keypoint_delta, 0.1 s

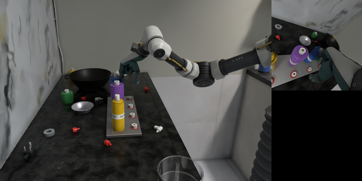R -29 331 946, 0 100 0, -83 0 56, 41, tips 15 6 124, 14 82 126, 6 43 74, -10 40 66, -21 39 60. Base. Camera 503, 0 37 93, 100 0 0

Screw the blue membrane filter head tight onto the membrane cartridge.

R469501491509500504494501497t500500500i502504500m500501499r500500500l500500499 B500500500
